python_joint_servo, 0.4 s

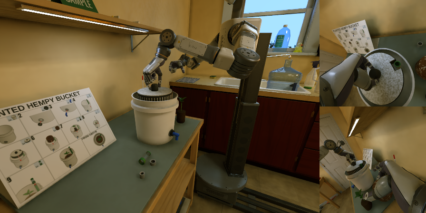R joints 42 35 -68 121 30 -29 88, 427 101 323, -18 87 -46, 95 28 16, 55, tips 15 -1 125, 15 94 125, 6 44 74, -10 40 66, -21 39 59. L joints 27 62 -14 98 55 -86 34, 531 457 290, -18 -13 -98, -92 -32 21, 18, tips 15 -24 124, 15 -70 126, 7 -45 63, -10 -43 56, -22 -41 51. Torso joints 865. Base. Camera 419 1206 456, 11 -93 -34, -99 -11 1
right.servo_j([0.736, 0.612, -1.192, 2.113, 0.532, -0.501, 1.530])
right.gripper.move(0.055)
right.move_thumb(0.015, -0.001, 0.125)
right.move_index(0.015, 0.094, 0.125)
right.move_middle(0.006, 0.044, 0.074)
right.move_ring(-0.010, 0.040, 0.066)
right.move_little(-0.021, 0.039, 0.059)
left.servo_j([0.480, 1.077, -0.244, 1.715, 0.969, -1.502, 0.588])
left.gripper.move(0.018)
left.move_thumb(0.015, -0.024, 0.124)
left.move_index(0.015, -0.070, 0.126)
left.move_middle(0.007, -0.045, 0.063)
left.move_ring(-0.010, -0.043, 0.056)
left.move_little(-0.022, -0.041, 0.051)
torso.move(0.865)
base.move(0.000, 0.000, 0.000)

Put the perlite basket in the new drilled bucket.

right.servo_j([0.735, 0.612, -1.192, 2.114, 0.531, -0.501, 1.531])
right.move_index(0.015, 0.093, 0.125)
left.servo_j([0.334, 1.017, -0.273, 1.647, 0.875, -1.310, 0.578])
left.gripper.move(0.003)
left.move_thumb(0.017, -0.046, 0.117)
left.move_index(0.018, -0.047, 0.119)
left.move_little(-0.021, -0.041, 0.051)
